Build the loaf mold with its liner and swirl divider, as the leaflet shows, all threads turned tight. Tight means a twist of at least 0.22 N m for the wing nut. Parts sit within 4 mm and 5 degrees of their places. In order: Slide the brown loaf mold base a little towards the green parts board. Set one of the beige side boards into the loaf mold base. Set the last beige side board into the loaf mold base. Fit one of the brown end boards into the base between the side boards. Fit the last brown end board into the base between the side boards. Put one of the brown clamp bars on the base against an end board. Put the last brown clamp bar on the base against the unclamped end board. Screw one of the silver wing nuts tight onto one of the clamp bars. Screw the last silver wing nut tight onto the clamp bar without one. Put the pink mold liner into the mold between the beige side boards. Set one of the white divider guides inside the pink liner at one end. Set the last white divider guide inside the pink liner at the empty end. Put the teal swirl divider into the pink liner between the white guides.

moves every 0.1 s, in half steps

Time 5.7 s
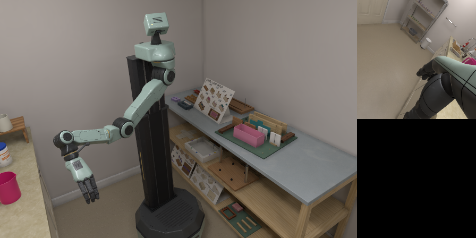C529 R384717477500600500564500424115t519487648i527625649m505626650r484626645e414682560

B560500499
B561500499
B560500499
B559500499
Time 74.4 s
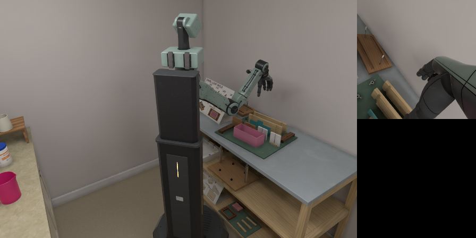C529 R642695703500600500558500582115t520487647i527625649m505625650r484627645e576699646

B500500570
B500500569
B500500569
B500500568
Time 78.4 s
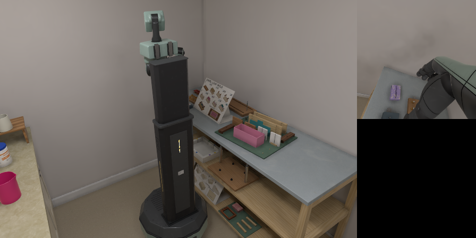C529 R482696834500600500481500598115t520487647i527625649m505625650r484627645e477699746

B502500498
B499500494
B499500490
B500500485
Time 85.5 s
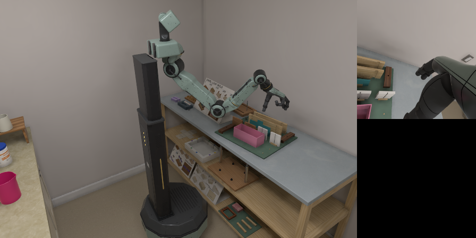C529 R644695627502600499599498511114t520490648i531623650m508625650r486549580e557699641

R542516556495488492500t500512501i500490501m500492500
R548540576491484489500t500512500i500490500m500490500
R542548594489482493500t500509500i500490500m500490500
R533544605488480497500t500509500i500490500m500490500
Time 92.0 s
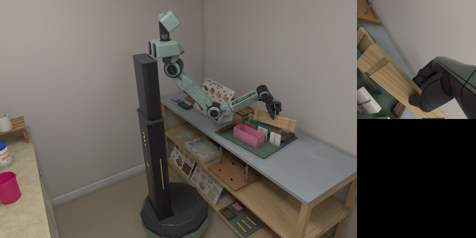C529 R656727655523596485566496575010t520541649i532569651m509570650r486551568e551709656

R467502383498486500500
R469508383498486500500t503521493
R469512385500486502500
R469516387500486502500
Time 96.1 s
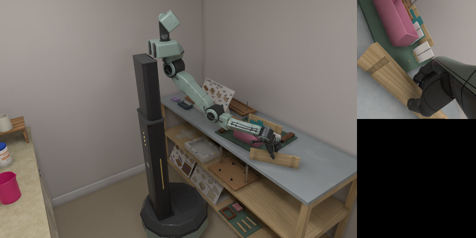C529 R638758589528596491543496590028t520533649i531579650m509579650r486548579e547695618

R500452500t500499500i499501500m500501500
R500448500498510502500
R500456502500522504500
R502472504502534504500
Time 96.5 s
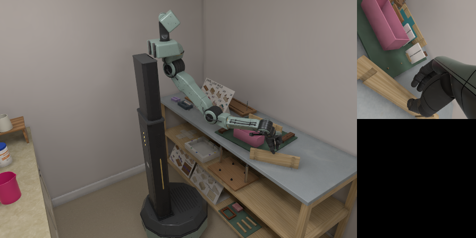C529 R638748589525596488554497584029t520532649i530580650m509580650r486548579e545699620

R504486502500546504500
R502494504500550506500
R502494502502550506500
R504496500502552506500
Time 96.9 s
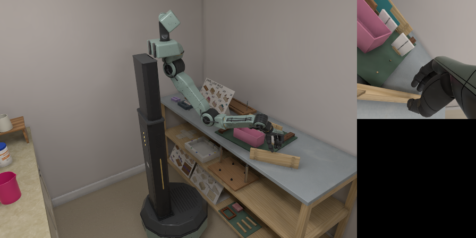C529 R638746589514597481582499558029t520532649i530580650m509580650r486548579e540707627

R504496502502552506500
R502496502502552504500
R502496500502552504500
R504496500502550504500
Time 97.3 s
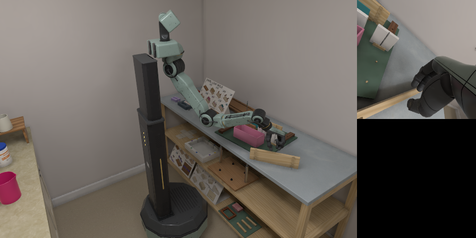C529 R638745589502598480598502521029t520532649i530580650m509580650r486548579e539711633

R504498500503550506500
R502498500504552504500
R502496498504552504500
R502498498504550504500
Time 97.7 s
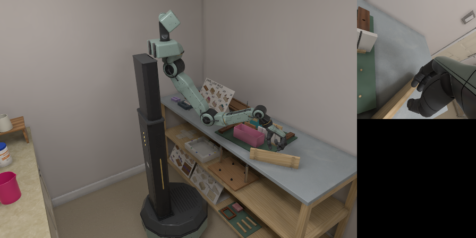C529 R638745588491598485598506482029t520532649i530580650m509580650r486548579e540712637

R502496500504550502500
R502498500504552502500
R502498498504552502500
R500498498506550502500
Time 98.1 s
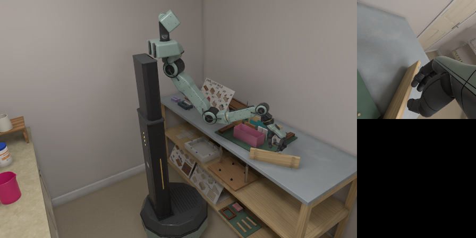C529 R638745588486599494583509445029t520532649i530580650m509580650r486548579e544710640

R500498498506550500500
R500498498506552500500
R500498498506552500500
R500498498504550498500
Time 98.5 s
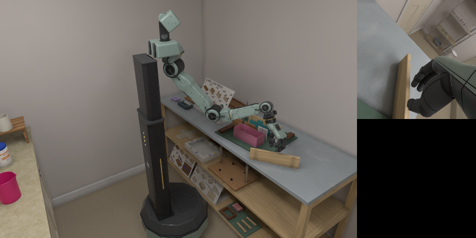C529 R638744588486599505556512418029t520532649i530580650m509580650r486548579e549706641

R498498498504550498500
R498498498504552498500
R500498498504552498500
R498500500506550497500
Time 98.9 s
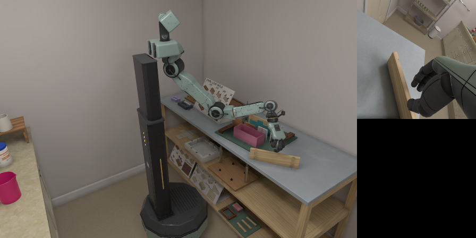C529 R638744588491599513519515403029t520532649i530580650m509580650r486548579e554702641

R498500500504550496500
R498500498504552496500
R498500500504550496500
R496502500502548496500
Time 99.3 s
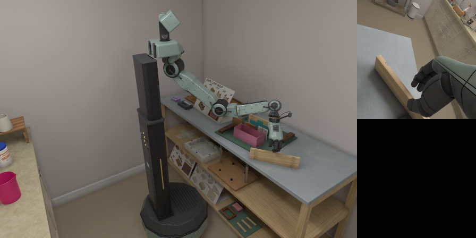C529 R638744588501598518482518403029t520532649i530580650m509580650r486548579e559696639

R496506500502546496500
R498510500502534496500
R500512500500522496500
R500508500500512498500
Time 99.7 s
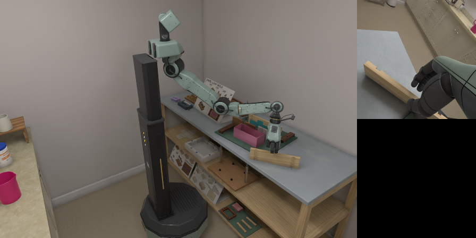C529 R638747588509598518460520411029t520532649i530580650m509580650r486548579e561692639

hold
hold
R500512498
R500526496500504500500
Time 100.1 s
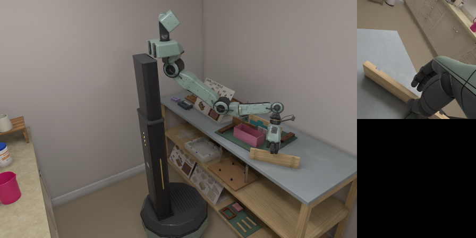C529 R638749588509598518459520411029t520532649i530580650m509580650r486548579e562692638

R500536498
R500540500
R500538500
R500530500
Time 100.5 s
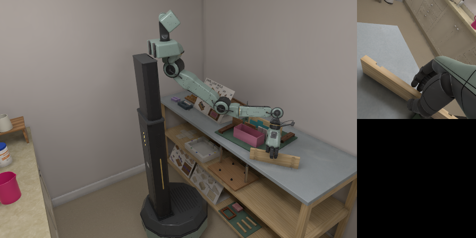C529 R638757588509598518458520412029t520532649i530580650m509580650r486548579e562691638

R500516500500500500500
hold
R500500500
hold
Rt500502500i500498500m500498500
Rt500505500i500495500m500495500
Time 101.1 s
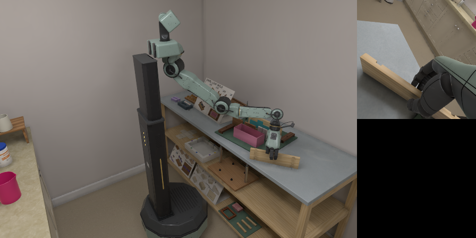C529 R638758588509598518458520412029t520532649i530580650m509580650r486548579e562691638

Rm500495500
Rt500504500i500495500m500495500
Rt500504500i500495500m500495500
Rt500504500i500495500m500495500
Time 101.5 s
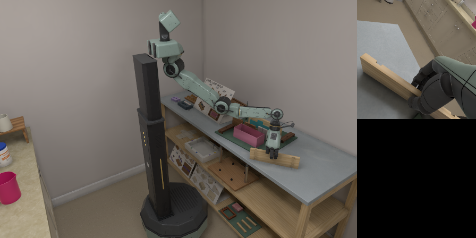C529 R638758588509598518458520412017t520538649i530573650m509573650r486548579e562691638

Rt500504500i500495500m500495500
Rt500499500i500494500m500499500
Rt500505499i500498499m499497499
R500500502t501513496i499496498m499495497r500501497
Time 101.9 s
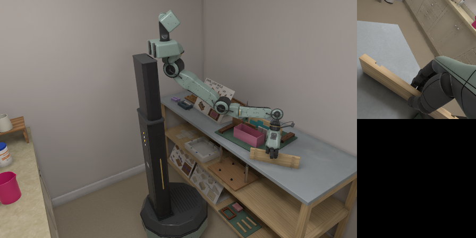C529 R638758588509598518458520412014t520537649i531569651m508570650r486548579e562691638

Rt502521493i499494497m499492496r500500496
Ri499492497m499491496
Ri499490497m499490496r500500497
Rr500500497
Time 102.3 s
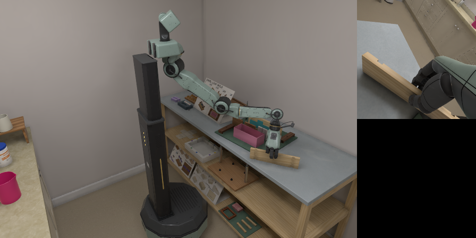C529 R638758588509598518458520412010t520541648i531571650m508570650r486548575e562691638

R500498500t501517495r500501497
R500486500i498490496r500501497
R500472500
R500464500r500501497
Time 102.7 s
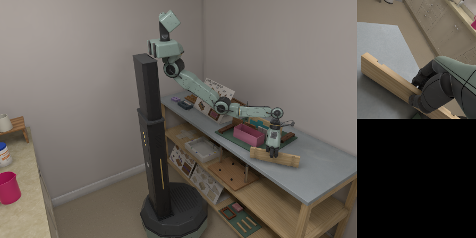C529 R638756588509598518458520412010t520541648i531570650m507570650r486550571e562691638

R500464500
R500476500
Rr500501498
hold
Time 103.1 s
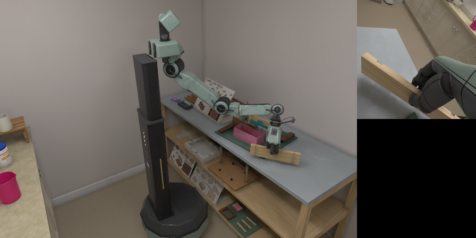C529 R638751588509598518458520412010t520541648i531570650m507570650r486551569e562691638

hold
R502474506498496500500
R503448516498490500500
R505440541496478498500
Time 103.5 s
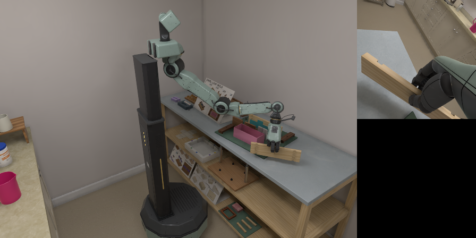C529 R638745589508598517461519410010t520541648i531570650m507570650r486551567e562692639

R509446563494468496500
R510452579492460495500
R511458591492452495500
R506468603492450495500
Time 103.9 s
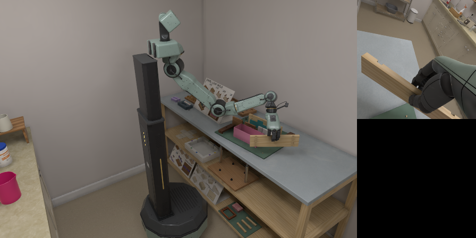C529 R641735606507599514491515402010t520541648i531570650m507570650r486551567e557702649

R503472611495448494500
R499476614496448496500
R496478618498450496500
R494482622498452496500
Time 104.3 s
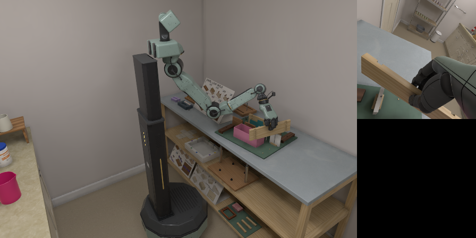C529 R641729631506599512530510405010t520541648i531570650m507570650r486551567e549711661

R490484622500452498500
R488488621502454500500
R486490621502454500500
R484492621502454500500
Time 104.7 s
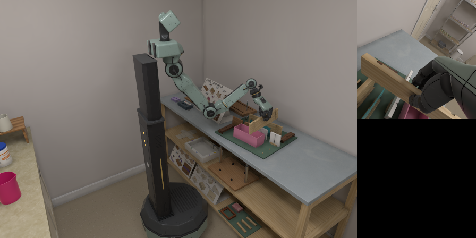C529 R638726658502599513562508422010t520541648i531570650m507570650r486551567e543716670

R484494621502456500500
R484496621502458502500
R482498621502458504500
R482496621502458504500
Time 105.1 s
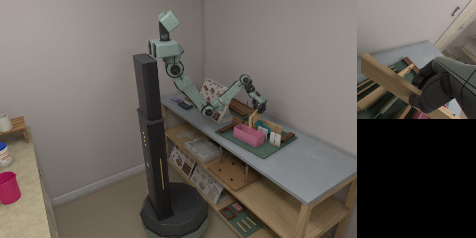C529 R634725685497599512584509446010t520541648i531570650m507570650r486551567e540717678

R482498621502460504500
R482498623502462504500
R480500623502462504500
R480500619500464504500
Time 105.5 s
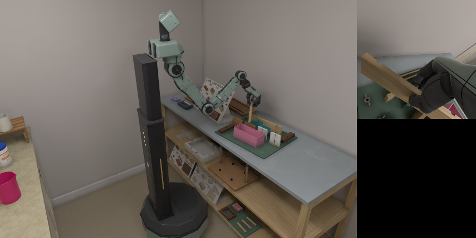C529 R630725712491599510596512474010t520541648i531570650m507570650r486551567e539716687

R481502615500466502500
R481502605500470502500
R483504589500476502500
R486504575500480502500
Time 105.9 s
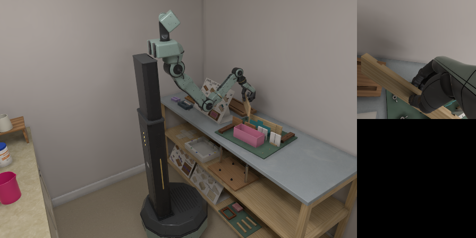C529 R625726735487599505599513496010t520541648i531570650m507570650r486551567e539714696

R489502565500484502500
R489502559500484500500
R487506557500484500500
R485506559500486500500
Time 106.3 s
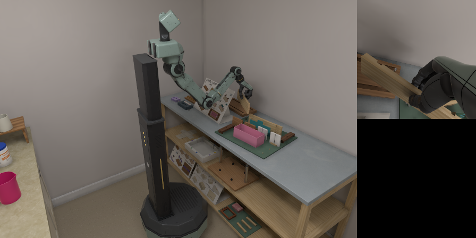C529 R623728749485599503599515509010t520541648i531570650m507570650r486551567e539712702

R485506561500486498500
R485508563498484498500
R482512569498482500500
R480516577500480498500
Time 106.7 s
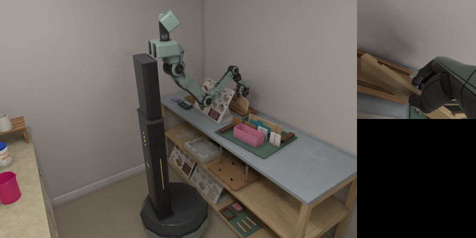C529 R619730763486599499597514521010t520541648i531570650m507570650r486551567e538709708

R477520582500480498500i497489496m500490495
R473526586500478498500
R473532588500478496500
R475538580500482496500
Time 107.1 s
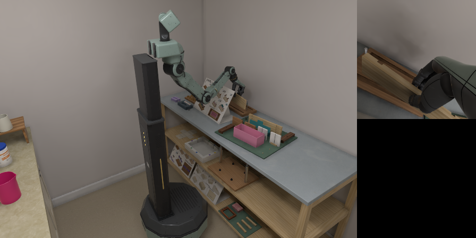C529 R614736782488599496592513536010t520541648i530570650m508570650r486551567e536707715

R478544566500484496500
R484544543502488496500
R492536521
R498524506
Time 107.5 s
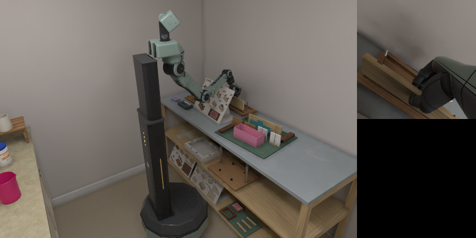C529 R611745793490599495589511544010t520541648i530570650m508570650r486551567e534706719

hold
Ri499490496
hold
hold
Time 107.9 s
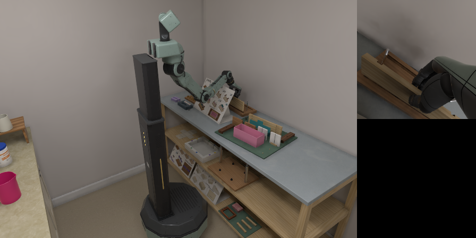C529 R611747793490599495589511544010t520541648i530569650m508570650r486551567e533707718

R502502498500498498500
R504510498
R504514496498500496500
R502512498
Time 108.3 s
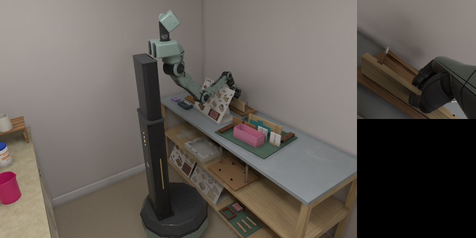C529 R612749793492600495589510545010t520541648i530569649m508570650r486551567e533708718

R500510500500500498500
R500510500
R500510500
R498506502
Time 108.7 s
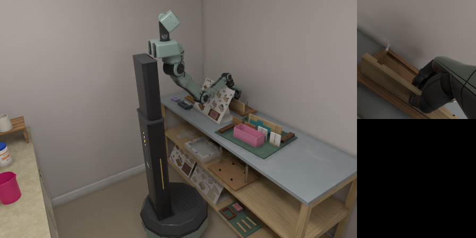C529 R612751793493600495589509545010t520541648i530569649m508570650r486551567e532708718

R498502502
R498502502502500500500
R500504500
R500506498504500502500
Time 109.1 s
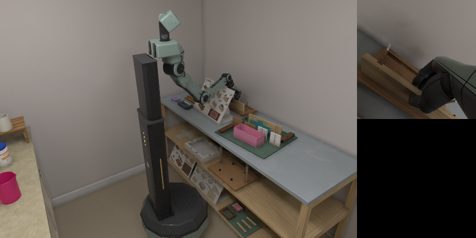C529 R612752793493600496589509545010t520541648i530569649m508570650r486551567e532708717

R500506498
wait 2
Rt501513496i499493498m500494497
Rt500504499i500498499m500498499
Rt500499500i500501500m500501500
hold
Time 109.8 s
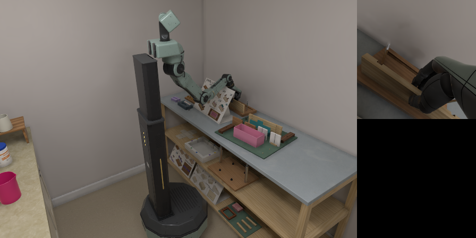C529 R612753793492600497589509545013t519539649i530571650m508571650r486551567e532709717

Rt500499500i500501500m500501500
hold
Rt500497500i500503500m500503500
Rt500493500i500507500m500508500r500499504
Rt500494500r500499506
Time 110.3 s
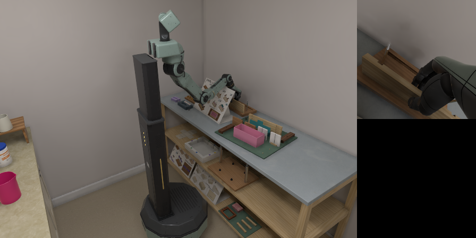C529 R612753793492600497589509545024t519534649i530576650m508577650r486550570e532709717

Rt500498500r500499506
Rm500501500r500499507
R500500498r500499506
R500496498r500499504
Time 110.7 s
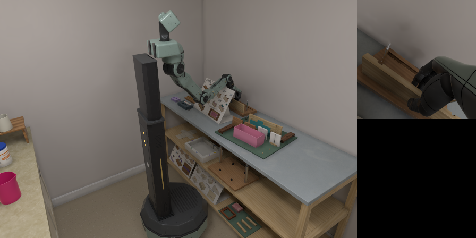C529 R612753793492600497589509545027t519533649i530579650m508579650r486549578e532709717

R500482500r500499502
R500466500
R500460500
R500462500
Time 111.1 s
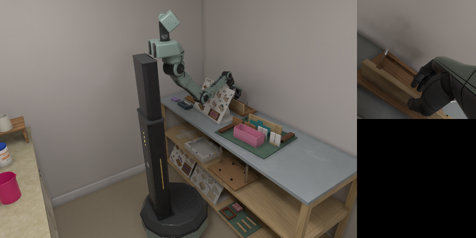C529 R612746793492600497589509545027t519533649i530579650m508579650r486548579e533708717

R500478500
hold
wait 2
Ri500501500
Rt500494501i500509502m499495496
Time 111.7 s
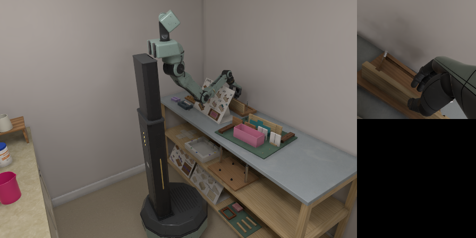C529 R612744793492600497589509545027t519533649i530579650m508579650r486548579e533707718

Rt500480503i497524504m498480481
Rt500465501i496536501m499476462
Rt501462498i493533497m501480454
Rt501473496i493521495m501495465
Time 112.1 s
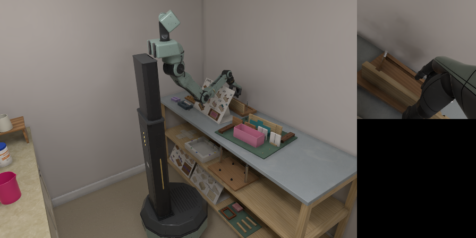C529 R612744793492600497589509545065t519500650i526616652m507553611r486548579e533707718

Rt500487497i493510497m501499483
Rm500499493
Rm500499495
R502494496t500506501i500498500
